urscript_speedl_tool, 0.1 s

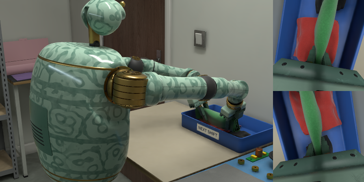R 408 630 1574, 1 91 41, 81 -24 53, 18. L 328 636 1698, 38 91 -15, -81 25 -54, 19. Base. Camera 1491, -1 28 96, 100 2 0

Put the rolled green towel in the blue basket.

speedl(in_tool([0.007, -0.017, 0.004, 0.07, -0.02, 0.00]), a=5) # right
rq_move(121) # right
speedl(in_tool([0.006, 0.008, 0.009, -0.10, 0.00, -0.01]), a=5) # left
rq_move(119) # left
set_base([0.000, 0.000, 0.00])
